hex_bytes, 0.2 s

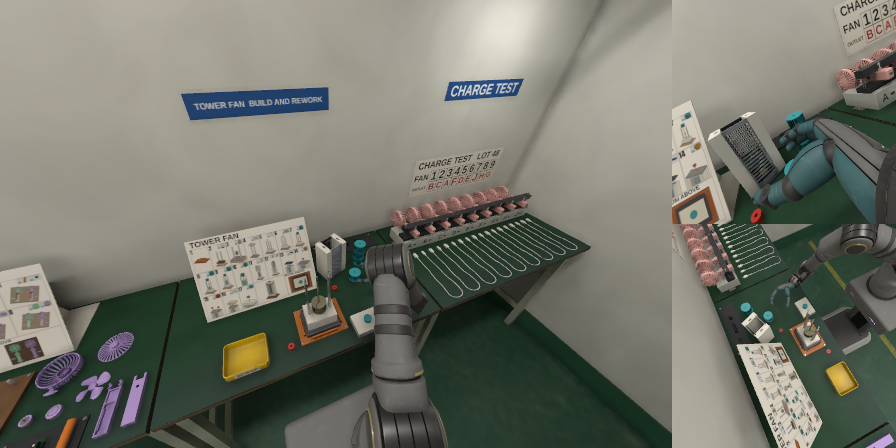R 98 658 566, -92 30 27, 27 -1 96, 64, tips 13 1 105, 20 78 105, 5 78 105. Base. Camera 776, 0 60 80, 100 0 0

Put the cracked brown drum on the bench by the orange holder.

83860A8C29EC80E77533A800800800800800800800800800800800800
